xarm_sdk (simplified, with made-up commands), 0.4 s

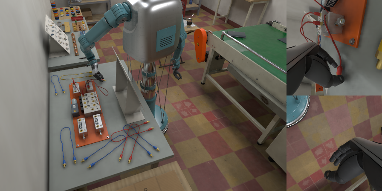R -21 -416 604, -68 -22 -70, 73 -11 -67, 25, tips 15 27 124, 21 67 125, 4 67 126. L 184 355 819, -44 -41 -80, 77 -63 -10, 14, tips 15 -27 125, 15 -67 125, 6 -43 74. Base. Camera -1031 904 1795, 58 -47 -67, -62 -78 2
right.set_servo_cartesian([-21.1, -415.7, 603.9, -136.1, 13.6, 94.3])
right.set_gripper_position(221)
right.move_thumb(15.1, 26.8, 124.1)
right.move_index(21.1, 66.5, 125.2)
right.move_middle(4.2, 67.2, 125.6)
left.set_servo_cartesian([183.7, 355.4, 818.6, -172.9, 36.1, 55.2])
left.set_gripper_position(122)
left.move_thumb(15.1, -26.6, 124.5)
left.move_index(15.4, -67.4, 125.3)
left.move_middle(6.3, -43.3, 73.9)
base.move(0.0, 0.0, 0.0)

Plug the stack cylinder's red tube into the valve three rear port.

right.set_gripper_position(224)
right.move_thumb(15.2, 26.7, 124.2)
right.move_index(21.0, 66.7, 125.3)
right.move_middle(4.2, 67.4, 125.0)
left.set_servo_cartesian([183.7, 355.7, 816.7, -172.9, 36.1, 55.1])
left.set_gripper_position(63)
left.move_thumb(15.0, -32.6, 124.5)
left.move_index(15.4, -63.4, 125.3)
left.move_middle(6.2, -43.5, 73.3)
